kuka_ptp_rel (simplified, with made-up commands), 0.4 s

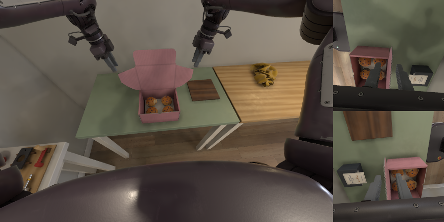R joints 123 18 -138 60 -66 53 -139, 620 -203 304, 1 17 -99, -100 0 -1, 30. L joints 123 18 -138 59 -66 53 -140, 622 206 304, 1 -17 -98, 100 -1 1, 31. Torso joints 798. Base. Head -6 57. Camera 113 -3 646, 54 -5 -84, -10 -100 0

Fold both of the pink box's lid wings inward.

R: PTP_REL {A1 1.44, A2 1.68, A3 1.52, A4 3.26, A5 -0.46, A6 -1.98, A7 1.06}
L: PTP_REL {A1 1.42, A2 2.20, A3 1.41, A4 3.36, A5 -0.32, A6 -1.98, A7 0.70}
SET_base({forward 0.2, left 0.2, turn_left 0.01})
